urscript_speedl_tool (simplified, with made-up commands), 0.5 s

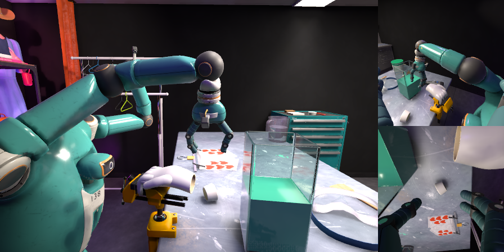R 60 178 571, 5 96 27, -99 0 16, 68, tips 0 -43 145, 12 42 147, -12 42 147. L -182 -64 754, 40 9 -91, -92 -1 -40, 126, tips 0 102 126, 12 -101 130, -12 -101 130. Camera 413, 0 20 98, 100 0 0

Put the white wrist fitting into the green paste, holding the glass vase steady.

right: speedl(in_tool([-0.074, -0.010, 0.174, -0.09, -0.11, -0.67]), a=5)
right: rq_move(116)
right: set_thumb([0.000, 0.000, 0.000])
right: set_index([0.000, 0.000, 0.000])
right: set_middle([0.000, 0.000, 0.000])
left: speedl(in_tool([0.000, 0.000, 0.000, 0.00, 0.00, 0.00]), a=5)
left: rq_move(0)
left: set_thumb([0.000, 0.000, 0.000])
left: set_index([0.000, 0.000, 0.000])
left: set_middle([0.000, 0.000, 0.000])
